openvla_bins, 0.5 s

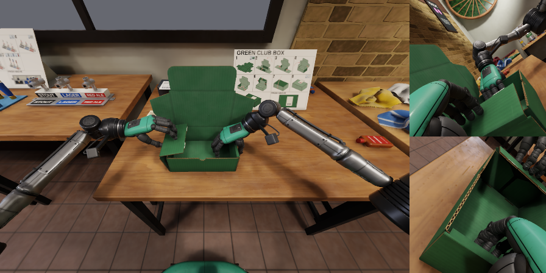R 89 66 531, 0 71 70, -100 -1 1, 64, tips 15 7 124, 21 85 126, 4 85 125, -13 80 122, -27 82 109. L -128 14 481, 66 46 59, -73 56 39, 46, tips 14 -15 124, 21 -76 125, 4 -77 125, -13 -77 122, -28 -79 109. Base. Head 0 32. Camera 438, 0 -71 -70

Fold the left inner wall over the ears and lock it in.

128 128 128 128 128 128 166 128 128 128 128 128 128 128 128 128 128 128 128 128 128 128 141 136 132 112 99 187 112 129 127 128 128 128 128 128 128 128 128 128 128 128 128 128 128 128 128 128 128
